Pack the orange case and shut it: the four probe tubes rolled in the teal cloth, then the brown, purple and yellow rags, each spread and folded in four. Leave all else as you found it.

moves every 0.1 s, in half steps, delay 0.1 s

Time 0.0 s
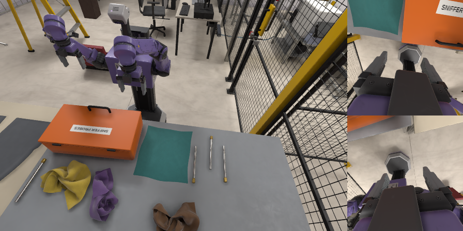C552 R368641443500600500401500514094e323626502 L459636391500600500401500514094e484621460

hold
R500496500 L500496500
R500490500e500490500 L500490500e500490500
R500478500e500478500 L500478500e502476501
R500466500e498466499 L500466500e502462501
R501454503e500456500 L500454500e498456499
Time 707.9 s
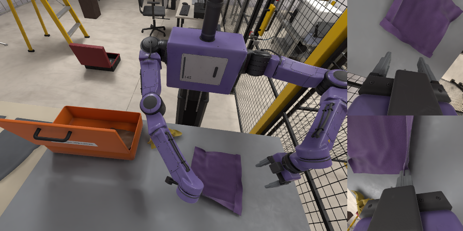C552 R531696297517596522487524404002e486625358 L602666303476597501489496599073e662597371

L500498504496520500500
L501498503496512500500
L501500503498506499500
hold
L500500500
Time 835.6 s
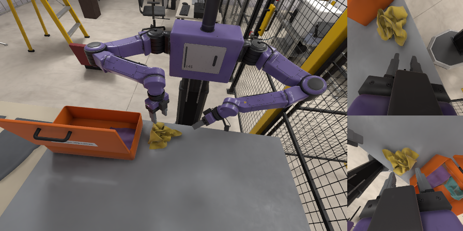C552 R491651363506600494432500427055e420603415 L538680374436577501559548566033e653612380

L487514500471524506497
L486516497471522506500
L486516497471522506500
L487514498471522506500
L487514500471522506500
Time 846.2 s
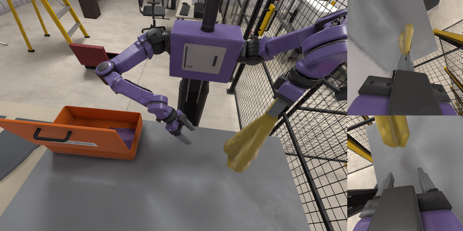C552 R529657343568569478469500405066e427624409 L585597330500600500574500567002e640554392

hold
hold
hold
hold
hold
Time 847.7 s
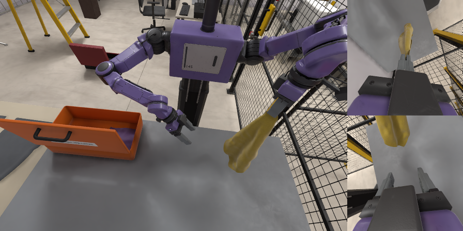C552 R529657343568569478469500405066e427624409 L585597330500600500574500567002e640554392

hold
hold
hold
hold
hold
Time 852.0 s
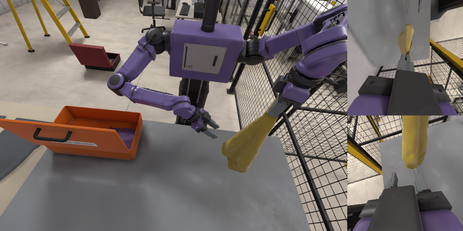C552 R559657349579557479475500403046e441633400 L585597330500600500546500589002e638552394

R486500487500492500500 L500498500500470500500
R486500487500492500500 L500500500500470500500
R486500487500492500500 L500500500500468500500
R486500487500490500500 L500500500500468500500
R487500485500490500500 L500500500500470500500e496494505
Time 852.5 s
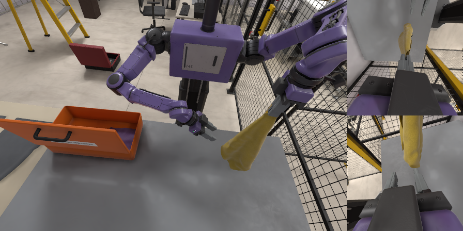C552 R555657346581557485482500402046e440632399 L585597330500600500520500598002e636549396

R489500486500492500500 L500500500500470500500
R489500486500492500500 L500500500500470500500
R490500484500492500500 L500500500500468500500
R490498484500492500500 L499498502500468500500
R492498485500492500500e512506495 L499498502500468500500
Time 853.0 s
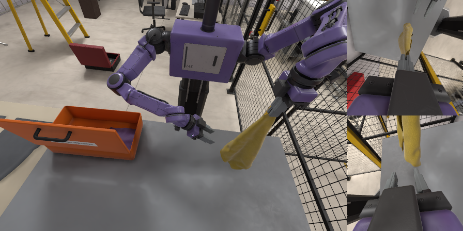C552 R553657343582557490488500401046e441632399 L585597330500600500499500600002e635547397

R492500485500492500500 L500498500500470500500
R492500485500492500500 L500500500500470500500
R492500485500494500500 L500500500500474500500
R495500488500494500500 L500500500500478500500
R495500491 L500500500500486500500
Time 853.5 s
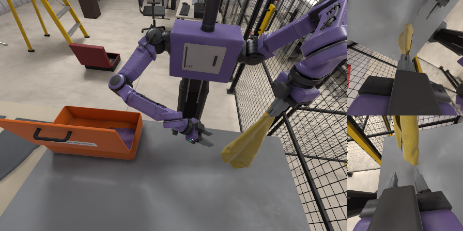C552 R551657339582557495494500400046e443633398 L585597330500600500476500597002e633545399

R498500495 L500498500500490500500
hold
hold
L499500502
hold
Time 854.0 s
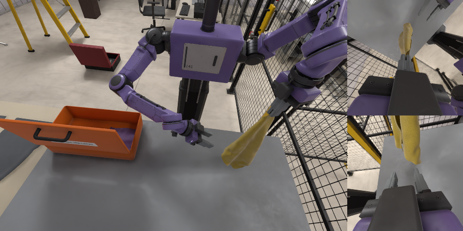C552 R551657338582557496495500400046e444633397 L585597330500600500470500596002e632544400

hold
hold
hold
hold
hold
hold
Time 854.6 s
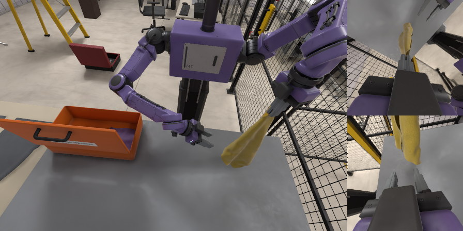C552 R551657338582557496495500400046e444633397 L585597330500600500470500596002e632544400

hold
hold
hold
hold
hold
hold
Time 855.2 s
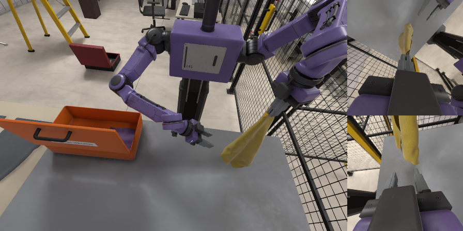C552 R551657338582557496495500400046e444633397 L585597330500600500470500596002e632544400

hold
hold
hold
hold
R502496501
R506492501500500500497
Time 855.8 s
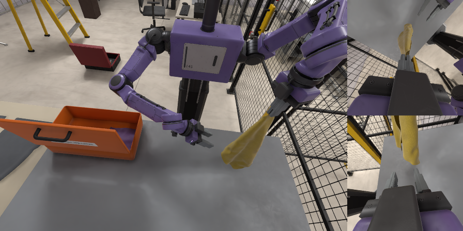C552 R551657338582557496495500400046e444633397 L585597330500600500470500596002e632544400

R513484502499500497500
R519478502499500493500
R528468502500500491497
R536462504501500489493
R540456504499502488500e519502489
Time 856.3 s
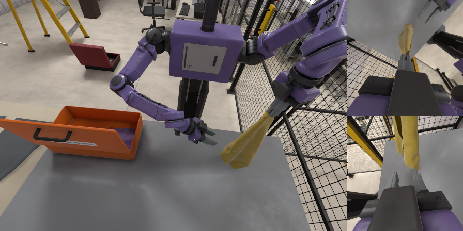C552 R555653339584554495495500400036e445632396 L585597330500600500471500596002e632544400

R540456504499502488497e519504489
R538454503499502488500e519502489
R538454503499500488496e520498487
R540456504499500488500e522498486
R543460503499500488497
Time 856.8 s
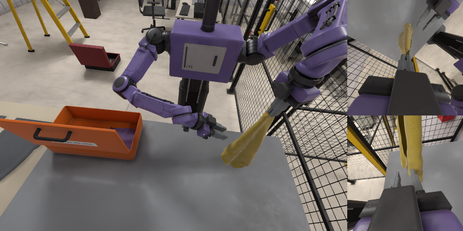C552 R564643340589546495494500400029e449632393 L585597330500600500470500596002e632544400

R546466502500502487500
R551472500500502487500
R555482500499500488500
R555490500498500490500e542512487
R556496498499500493500e545514489
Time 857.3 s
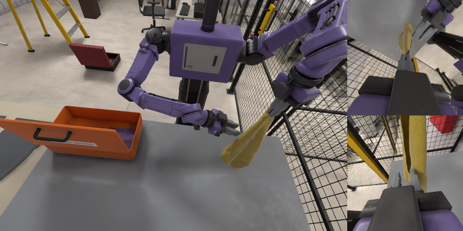C552 R575636340593537494494500400026e455632390 L585597330500600500471500596002e632544400

R556500498
R550502498
R538502499
R527502500
R516502499 L500500500
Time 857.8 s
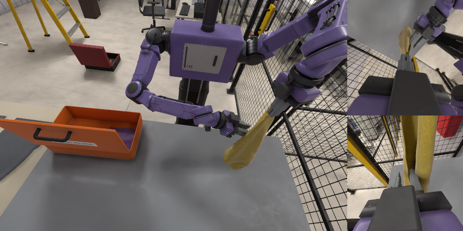C552 R586636339593535494494500400026e465633387 L585597330500600500470500596002e632544400

hold
hold
hold
R500500500501500498500
hold
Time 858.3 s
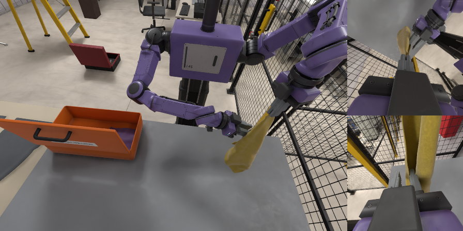C552 R588636339593535494494500400026e467633386 L585597330500600500470500596002e632544400

hold
hold
hold
hold
hold
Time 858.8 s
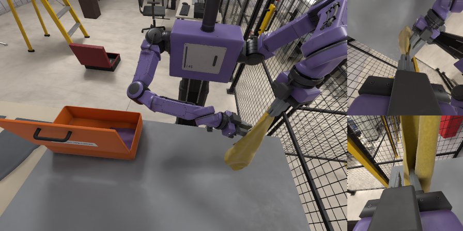C552 R588637339594534494494500400026e467633386 L585597330500600500470500596002e632544400

hold
hold
hold
hold
hold
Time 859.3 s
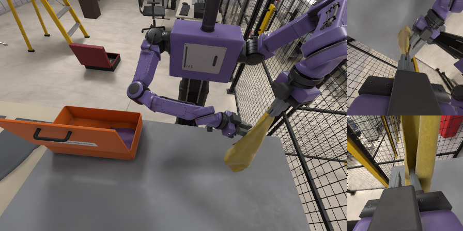C552 R588637339594534494494500400026e467633386 L585597330500600500470500596002e632544400

hold
hold
hold
hold
hold
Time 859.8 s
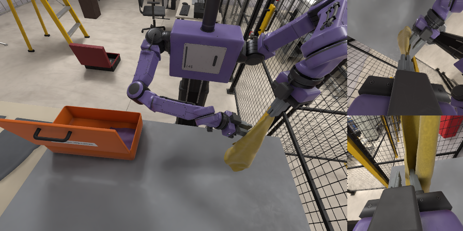C552 R588637339594534494494500400026e467633386 L585597330500600500471500596002e632544400

hold
hold
hold
hold
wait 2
R499504502
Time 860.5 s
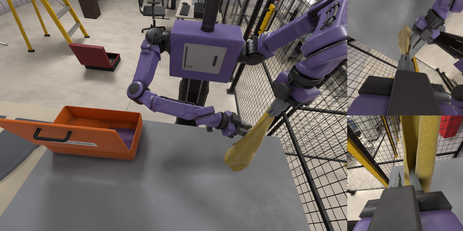C552 R588637339594534494494500400026e467633386 L585597330500600500471500596002e632544400

R497510501
R497514501499498497500
R496520498499496497500
R496524498499494497500
R496528500501494498500e507524512
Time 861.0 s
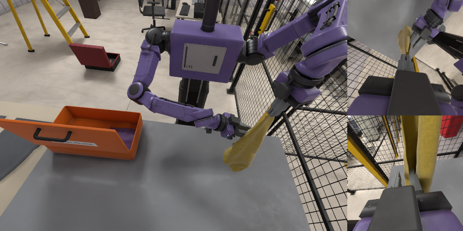C552 R587639339594533495495500400026e467635387 L585597330500600500471500596002e632544400

R495528502501494498500
R495528502501494498500
R494528499499494497500
R493528501500492496500
R491528500499492497500
